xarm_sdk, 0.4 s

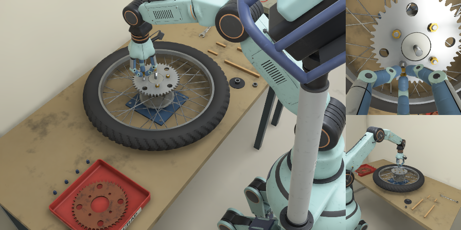R 580 87 170, 0 -1 -100, -81 58 -1, 9, tips 0 -12 146, 11 6 147, -11 7 146. Base. Camera -168 777 1083, 44 -49 -75, -76 -66 -1
arm.set_servo_cartesian([579.8, 87.5, 170.4, -179.6, -0.2, -125.7])
arm.set_gripper_position(56)
arm.move_thumb(0.0, -12.3, 146.3)
arm.move_index(10.9, 6.3, 146.5)
arm.move_middle(-11.5, 6.5, 146.4)
base.move(0.0, 0.0, 0.0)

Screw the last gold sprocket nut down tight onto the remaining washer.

arm.set_servo_cartesian([580.8, 86.7, 157.9, -179.5, -0.1, -125.7])
arm.set_gripper_position(0)
arm.move_thumb(0.0, -9.3, 144.9)
arm.move_index(7.6, 3.8, 144.6)
arm.move_middle(-8.3, 3.9, 145.0)
base.move(0.1, 0.1, 0.0)
